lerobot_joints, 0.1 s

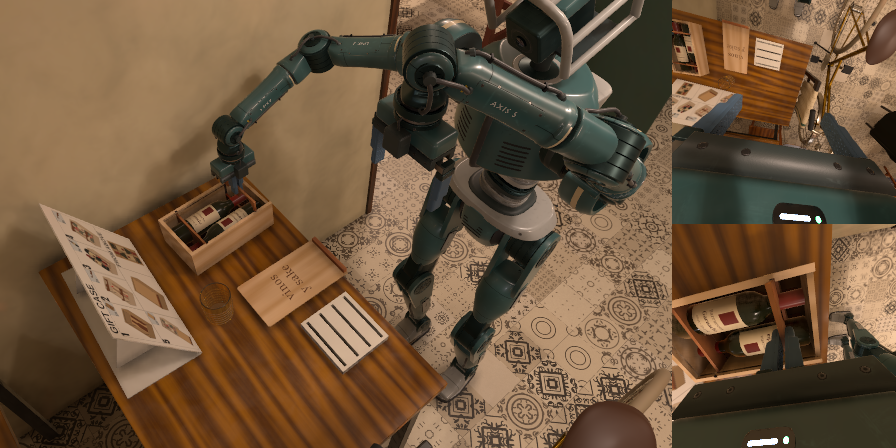R joints 56 64 -76 68 -97 69 90, 463 -496 876, 1 1 -100, -100 -7 -1, 5. L joints 135 8 -103 48 128 -115 44, 475 78 1420, 0 0 -100, 0 100 0, 110. Torso joints 499. Base. Camera 926 430 2025, -41 -46 -79, -77 64 4
{"right_j1.pos": 56.2, "right_j2.pos": 63.7, "right_j3.pos": -76.1, "right_j4.pos": 68.3, "right_j5.pos": -97.2, "right_j6.pos": 68.9, "right_j7.pos": 89.9, "right_grip.pos": 5, "left_j1.pos": 135.0, "left_j2.pos": 7.9, "left_j3.pos": -102.6, "left_j4.pos": 48.1, "left_j5.pos": 128.3, "left_j6.pos": -115.0, "left_j7.pos": 44.0, "left_grip.pos": 100, "t1.pos": 499.3, "forward.pos": 0.0, "left.pos": 0.0, "turn_left.pos": 0.0}

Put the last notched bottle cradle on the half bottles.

{"right_j1.pos": 55.7, "right_j2.pos": 63.1, "right_j3.pos": -76.1, "right_j4.pos": 67.4, "right_j5.pos": -97.3, "right_j6.pos": 68.2, "right_j7.pos": 89.5, "right_grip.pos": 0, "left_j1.pos": 135.0, "left_j2.pos": 7.8, "left_j3.pos": -102.6, "left_j4.pos": 48.1, "left_j5.pos": 128.3, "left_j6.pos": -115.0, "left_j7.pos": 44.0, "left_grip.pos": 100, "t1.pos": 499.3, "forward.pos": 0.0, "left.pos": 0.0, "turn_left.pos": 0.0}
